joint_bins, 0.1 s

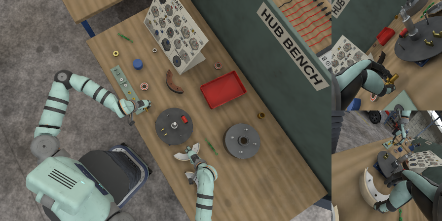R joints 56 77 -49 101 126 -66 -25, 502 -262 64, 0 -1 -100, 34 94 -1, 51, tips 13 7 105, 20 70 106, 5 71 105. L joints 87 57 -78 116 73 -79 95, 521 96 82, 0 1 -100, -97 26 0, 14, tips 13 -26 104, 20 -52 105, 5 -52 105. Torso joints 201. Base. Camera 429 -155 1235, 13 13 -98, 69 -72 0

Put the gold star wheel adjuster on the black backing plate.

128 128 128 128 128 128 128 161 128 128 128 128 128 128 128 128 128 132 114 127 123 130 120 138 0 128 128 128 128 128 128 128 128 128 128 128 128 128
